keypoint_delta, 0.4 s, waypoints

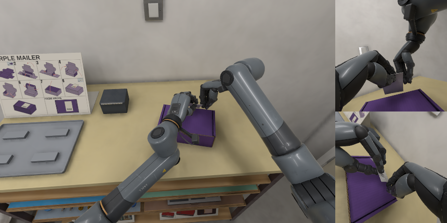R 155 455 499, -8 99 -9, -53 4 85, 0, tips 17 40 123, 24 51 124, 6 51 124, -13 52 121. L 101 422 473, 54 54 64, 3 76 -65, 0, tips 17 -38 123, 24 -50 124, 6 -53 124, -13 -54 121. Base. Camera 1443, 0 70 71, 100 0 0

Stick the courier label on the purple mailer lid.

R470517507499500501499500501t500502500i500497499m500500500r500500500 L494528485506499494505500495t501495498i500504498m500502499r500500500 B500500500
